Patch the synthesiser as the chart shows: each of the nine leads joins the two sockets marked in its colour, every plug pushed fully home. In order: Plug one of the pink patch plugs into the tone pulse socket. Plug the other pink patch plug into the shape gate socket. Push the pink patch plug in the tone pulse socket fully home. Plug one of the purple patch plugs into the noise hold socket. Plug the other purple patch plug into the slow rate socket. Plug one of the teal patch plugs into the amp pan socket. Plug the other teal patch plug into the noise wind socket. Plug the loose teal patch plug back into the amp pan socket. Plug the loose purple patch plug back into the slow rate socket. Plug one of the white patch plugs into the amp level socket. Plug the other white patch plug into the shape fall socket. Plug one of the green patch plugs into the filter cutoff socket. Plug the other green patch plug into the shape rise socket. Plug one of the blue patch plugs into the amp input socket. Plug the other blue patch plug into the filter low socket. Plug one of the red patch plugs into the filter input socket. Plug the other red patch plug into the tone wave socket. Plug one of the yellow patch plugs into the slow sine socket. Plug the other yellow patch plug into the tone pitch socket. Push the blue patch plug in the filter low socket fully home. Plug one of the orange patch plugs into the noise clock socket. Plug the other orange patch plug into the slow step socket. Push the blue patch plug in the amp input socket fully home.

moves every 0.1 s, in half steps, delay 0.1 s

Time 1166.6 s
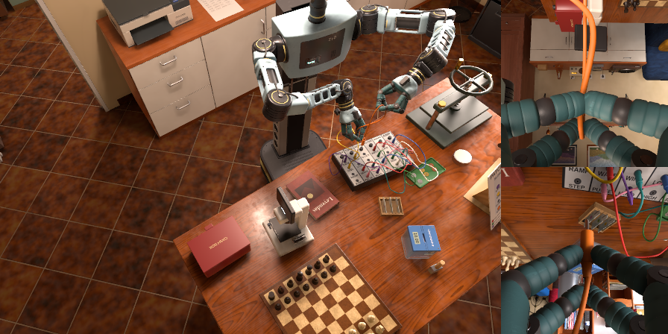C558 R589810472531576443586503551004t519492631i519512630m481505630r481495630e507749468 L596746457426550455552500415000t519505609i519494608m481493629r481506629e666735551

R584546548505530496500 L552534621502532499500
R574550544503526497500 L547540611502530499500
R562558537503522497500 L540550593502526499500
R540572524501514498500 L525568562502518499500
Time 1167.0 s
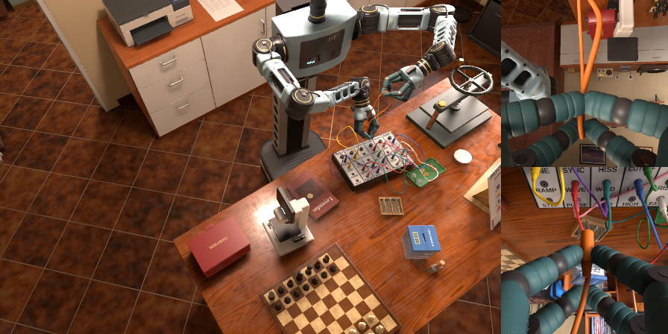C558 R604818480521578441594501534004t519492631i519512630m481505630r481495630e527757476 L605752478420550467537499407000t519505609i519494608m481493629r481506629e671741567

R520586513 L511584532
R503596503 L501594512502506499500
R496598501499500498500 L497596505
R496590501e508540523 L497590503
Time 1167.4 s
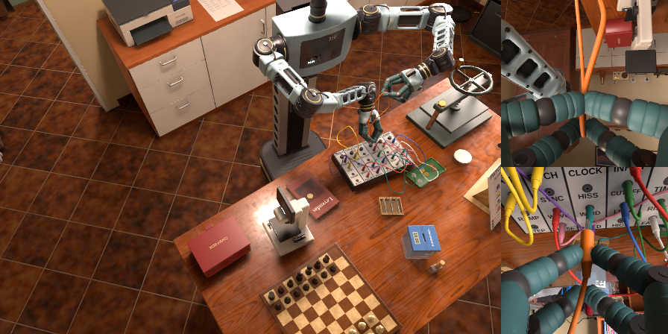C558 R609832483517578440596500528004t519492631i519512630m481505630r481495630e535765483 L609764485417550474530500405000t519505609i519494608m481493629r481506629e673746573

R497578503 L497580505
R497560505 L497560505
R495540504t500515492i500478489 L497540503
R494522502 L496520501
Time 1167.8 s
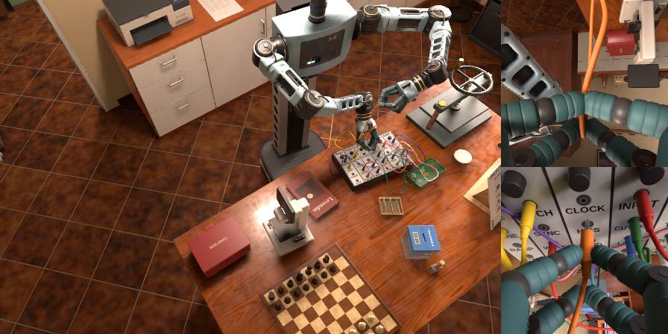C558 R609846483518577439596500528004t519492631i519512630m481505630r481495630e536772486 L609778486417550475529500404000t519505609i519494608m481493629r481506629e673750574

hold
hold
hold
hold
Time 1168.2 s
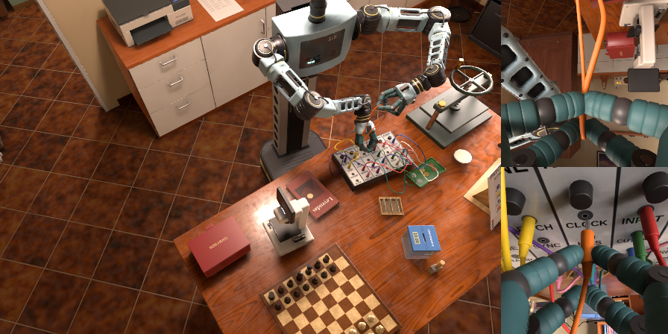C558 R609849483518578440596500528004t519492630i519513630m481505630r481495630e536773487 L609781486417550475529500404000t519505609i519494608m481493629r481506629e673751574

hold
hold
L496498499
R496498499
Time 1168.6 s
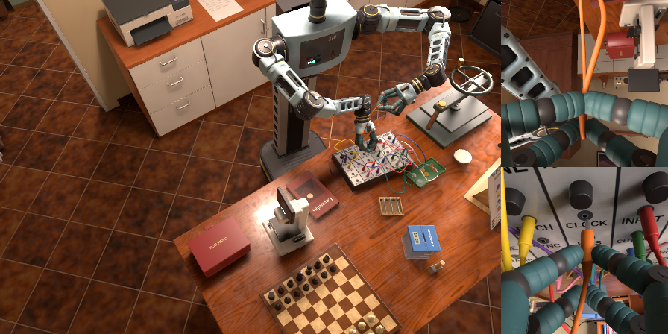C558 R609849483518578440596500528004t519492630i519513630m481505630r481495630e536773487 L609781486417550475529500404000t519505609i519494608m481493629r481506629e673751574

L496500499
Le501492498
hold
hold
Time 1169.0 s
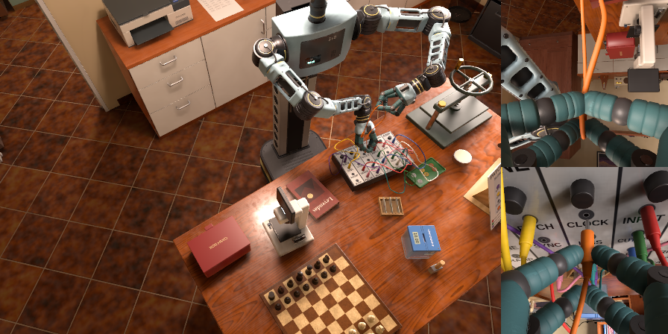C558 R609849483518578440596500528004t519492630i519513630m481505630r481495630e536773487 L608781485417550475529500404000t519505609i519494608m481493629r481506629e673750574

hold
hold
hold
hold
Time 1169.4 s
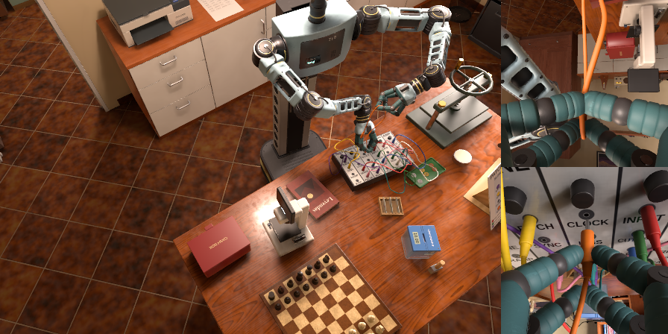C558 R609849483518578440596500528004t519492630i519513630m481505630r481495630e536773487 L609781485417550475529500404000t519505609i519494608m481493629r481506629e673750574

hold
hold
R498500501498496501500
R498502501497494503500 L496502501
R499504502 L496504501
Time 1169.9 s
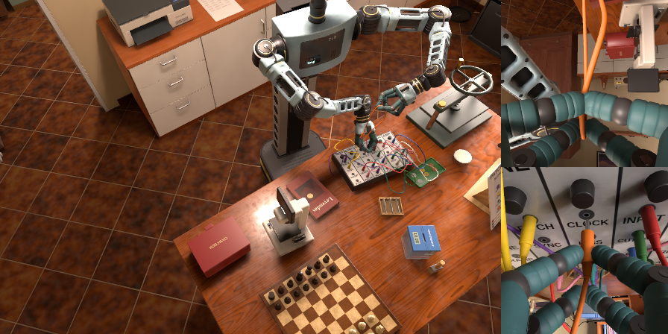C558 R609849483518578439596500528004t519492630i519513630m481505630r481495630e536773487 L609781485417550475529500404000t519505609i519494608m481493629r481506629e673750574

R499506502 L498506501
R499508502 L498508501
R498510501 L498510501
R498510501 L496512501
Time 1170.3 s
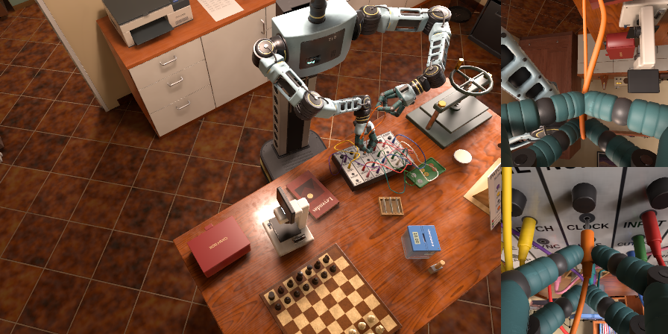C558 R609850483518577439595501531004t519492630i519513630m481505630r481495630e536774487 L609782485417550475529500404000t519505609i519494608m481493629r481506629e673750573

R498510501 L497512503
R498508501
hold
L498500501
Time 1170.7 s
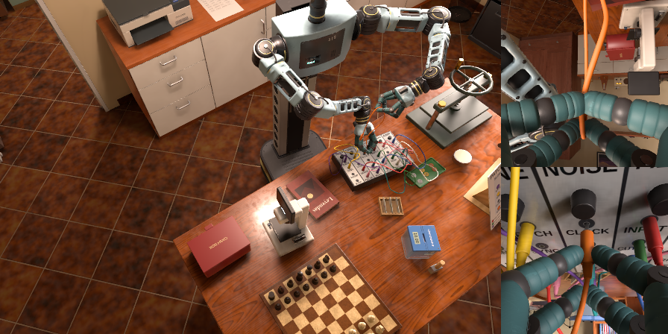C558 R609851483518577439595501530004t519492630i519513630m481505630r481495630e536775488 L608784485417550475529500404000t519505609i519494608m481493629r481506629e673751573

hold
hold
R496504499t500518491i500473485m500476485r500524485 L498500501
R496506501t500525485i500463475m500467474r500534474 L498502501
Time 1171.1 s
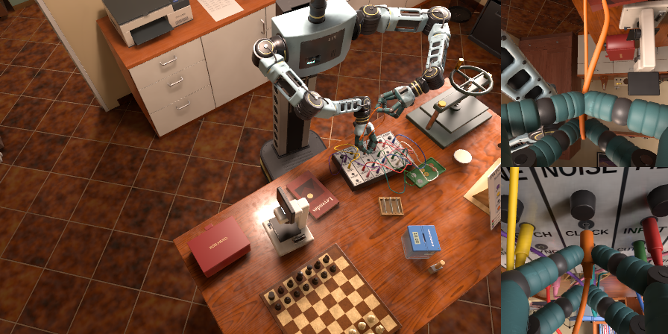C558 R609851483518577439595501531004t519492630i519513630m481505630r481495630e536775488 L608785485417550475529500404000t519505609i519494608m481493629r481506629e673751573

R496508501t500526483i500462473m500465472r500535472 L498504501
R496510501 L496506501
R496512499 L496506501
R496516499 L496506501
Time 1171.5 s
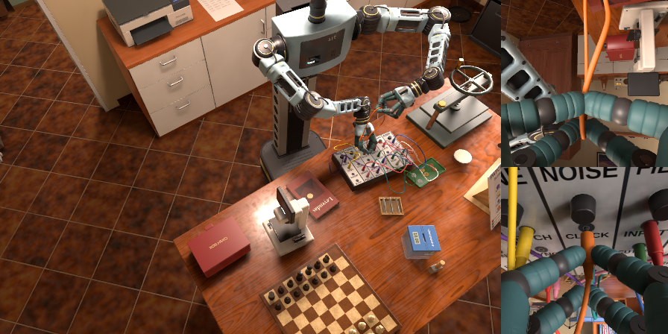C558 R609852483519577439595501531002t519494629i519512630m481505630r481495630e536775488 L609785485417550475529500404000t519505609i519494608m481493629r481506629e673751573

R498518494t500520487i500468476e494520510
R498522492e492524510
Re492522508
R498518492
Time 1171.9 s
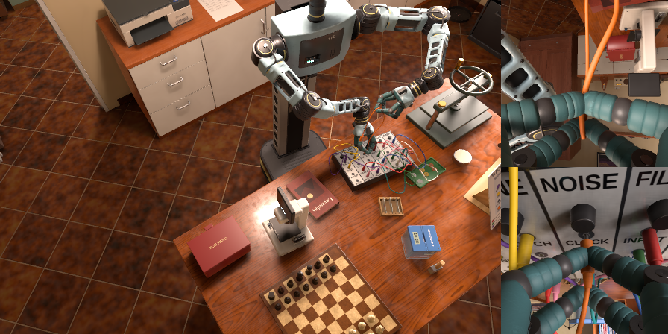C558 R609854484519577439595501531000t518497628i519508629m481505630r481495630e536777489 L608786486417550475529500404000t519505609i519494608m481493629r481506629e672751573

hold
hold
hold
hold
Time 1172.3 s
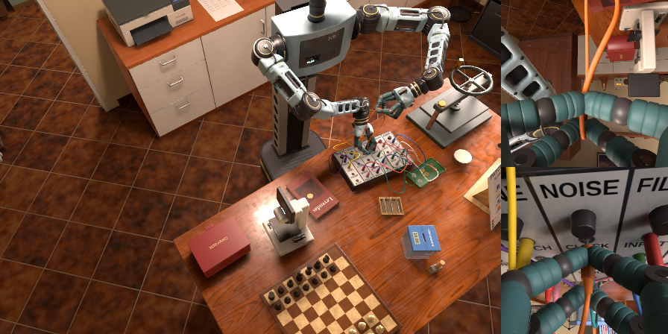C558 R609854484519577439595501531000t519497628i519508629m481505630r481495630e535779490 L608786486417550475529500404000t519505609i519494608m481493629r481506629e672751573

hold
hold
L501502496
hold
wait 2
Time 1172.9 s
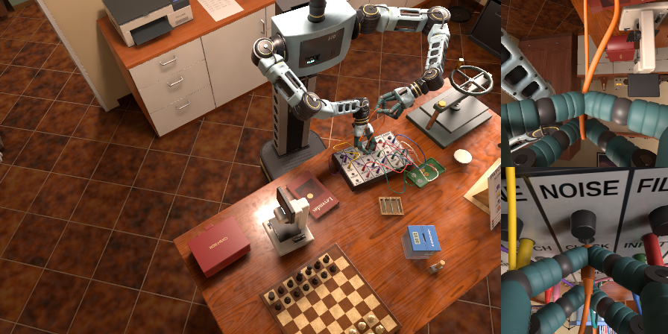C558 R609854484519577439595501531000t518497628i519508628m481505630r481495630e535779490 L609786485417550475529500404000t519505609i519494608m481493629r481506629e672751573

hold
R497498490t500518489i500470479m500469476r500531476
R497486490t500505497i500485492m500485490r500515490
R498474492t500489502i500505500m500507499r500493499
R498466492t500484503i500512502m500515501r500485501
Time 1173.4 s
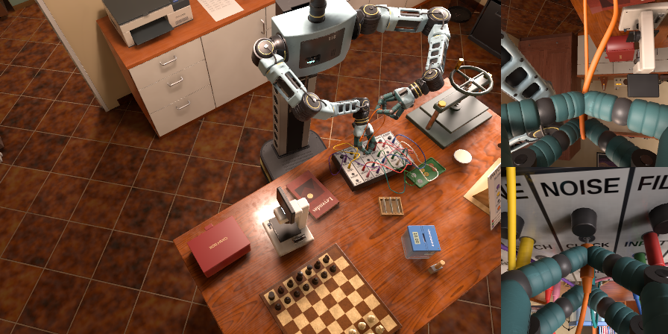C558 R609854484519578440595501531000t519496628i519508628m481505629r481495629e535778489 L609786485417550475529500404000t519505609i519494608m481493629r481506629e672751573

R498472494499502498500t500484503i500516503m500514502r500486502
R498482501502502499500t500488502i500514503
R499490504504502499500i500506502
R500492506504502499500t500499501i500500501
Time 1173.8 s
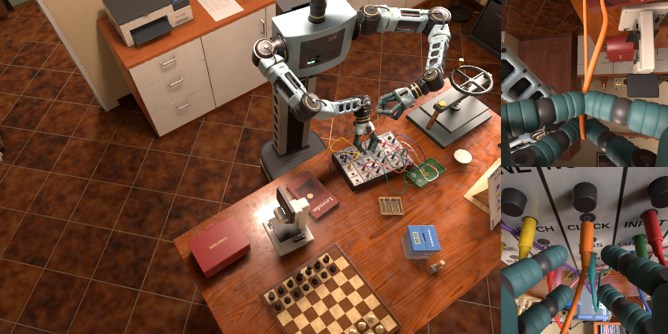C558 R609850483518578440595501530027t519478631i519522631m481519631r481481631e534776487 L609786485417550475529500404000t519505609i519494608m481493629r481506629e673751573

Rt500502500i500498500
hold
hold
hold
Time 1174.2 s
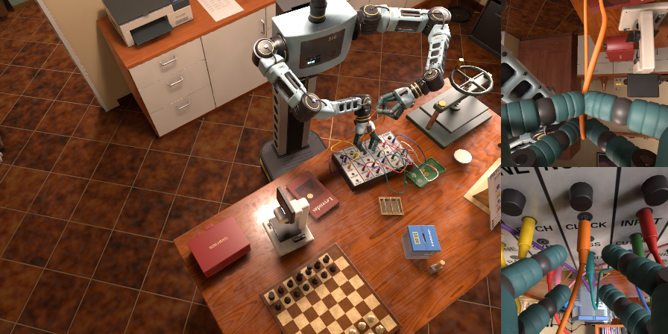C558 R609849483518579441596500529025t519479631i519521631m481520631r481480631e534776487 L609786485417550475529500404000t519505609i519494608m481493629r481506629e672751573

hold
R497500497498500499500
R496500495496502499500
R496500493496502499500
R497500497496500499500
hold
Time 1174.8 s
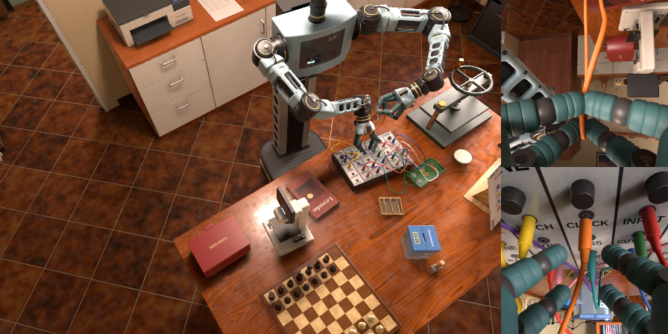C558 R609849483518578439596500529025t519479631i519521631m481520631r481480631e534776487 L609786485417550475529500404000t519505609i519494608m481493629r481506629e672751573

Rt500501500
hold
hold
R496498501t500505500i500495500m500496500r500505500
R494498502
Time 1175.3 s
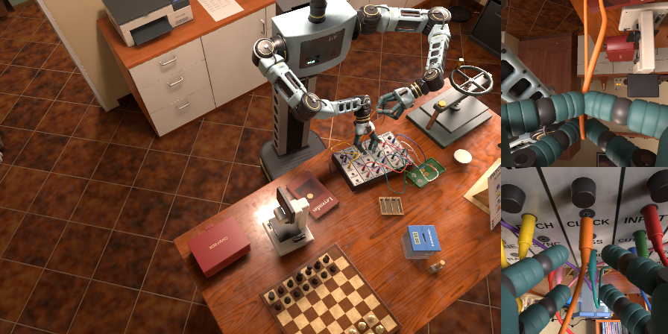C558 R609849482518577439596500529024t519480631i519521631m481520631r481480631e534776487 L609786485417550475529500404000t519505609i519494608m481493629r481506629e672751573

Rt500505500i500495500m500496500r500505500
Rt500505500i500495500m500496500r500505500
Rt500505500i500495500m500496500r500505500
Rt500505500i500495500m500496500r500505500
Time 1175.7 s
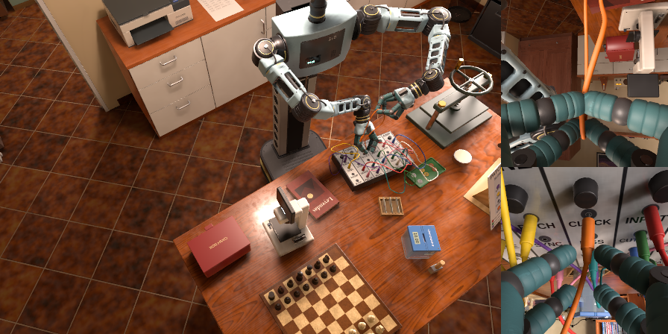C558 R608849482518577439596500529011t519487631i519514631m481515631r481487631e534776487 L609786485417550475529500404000t519505609i519494608m481493629r481506629e672751573

Rt500505500i500495500m500496500r500505500
Rt500505500i500497500m500496500r500505500
R499500502t500500499i500500499m500496500r500505500
R499500504t500499499m500496500r500505500
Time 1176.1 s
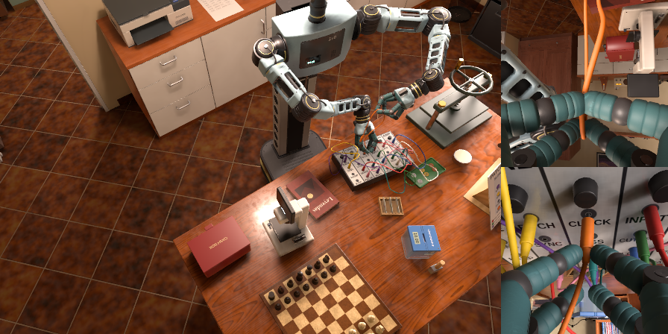C558 R608849482518577439596500529004t519492632i519512632m481510631r481492631e534776487 L609786485417550475529500404000t519505609i519494608m481493629r481506629e672751573

R499502504i500499499m500496500r500505500
R499504504m500495500r500505500
R499508502m500495500r500505500
R496512501m500494499r500505499
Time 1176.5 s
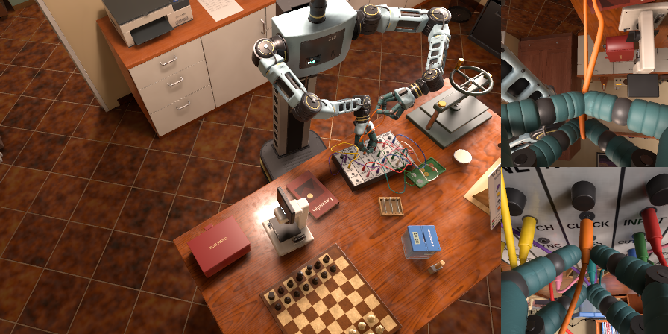C558 R609849483518577439596500529006t519490631i519512631m481508632r481495632e535777488 L609786485417550475529500404000t519505609i519494608m481493629r481506629e672751573

R496514499m500492499
R496512499t500506498i500490497m500488495r500513494
R498510499t500507497i500488495m500486493r500515492
R498510499t500508497i500487495m500485492r500516492
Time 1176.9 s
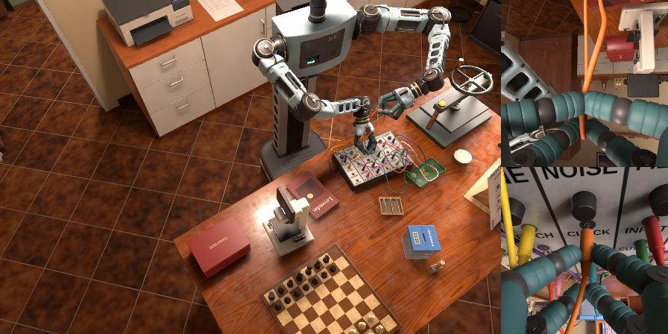C558 R609851483518577439596500529005t519490631i519512631m481507633r481495633e535778488 L609786485417550475529500404000t519505609i519494608m481493629r481506629e672751573

Rt500508497i500486494m500484492r500517491
Rt500509496i500485494m500483491r500518490
Ri500484493m500482490r500519489
Rt500510496i500483493m500481490r500521489
